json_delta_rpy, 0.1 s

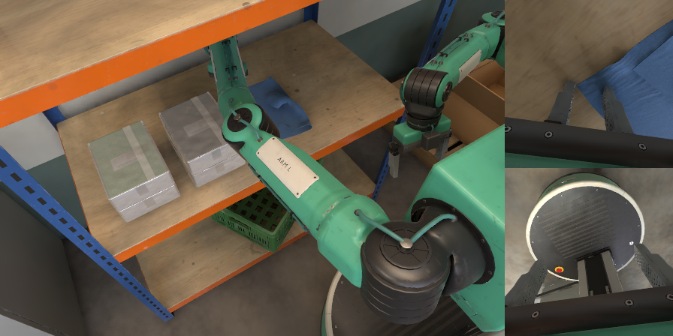R 283 -69 688, -25 -1 -97, -20 -98 7, 110. L 828 158 612, 3 -4 -100, -78 -62 0, 35. Camera 5 480 1412, 54 -23 -81, -49 -87 -7

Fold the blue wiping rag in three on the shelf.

{"left": {"position": {"x": -2.0, "y": -0.9, "z": 0.1}, "grip": 0.23}}
